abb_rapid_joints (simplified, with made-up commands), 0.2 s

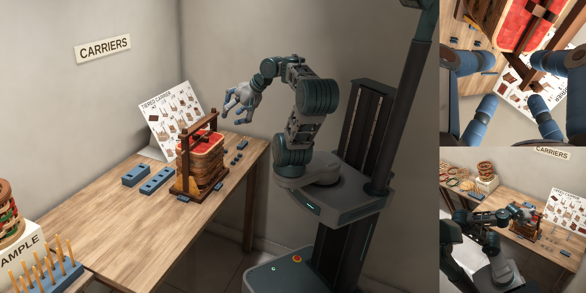R joints -4 114 -36 133 -42 48 4, 297 -278 1122, 28 -53 -80, 18 -79 59, 60, tips 0 -39 157, 39 0 158, 0 40 157, -40 0 157. Torso joints 583. Base. Camera 899 775 1646, -41 -77 -49, -89 45 2
MoveAbsJ [-3.8,114.2,-36.2,133.1,-42.2,48.3,4.2], v10, fine, tool0;
g_MoveTo 60.1;
Set_thumb [0.0,-39.4,157.3];
Set_index [39.3,0.0,157.6];
Set_middle [0.0,39.7,157.3];
Set_ring [-39.7,0.0,157.3];
Set_torso [583.1];
Set_base [0.0,0.0,0.0];

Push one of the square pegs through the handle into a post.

MoveAbsJ [0.7,120.1,-31.4,138.8,-43.6,40.5,-19.4], v300, fine, tool0;
g_MoveTo 59.9;
Set_thumb [0.0,-38.9,157.3];
Set_index [38.6,0.0,157.0];
Set_middle [0.0,40.0,157.4];
Set_ring [-39.3,0.0,156.9];
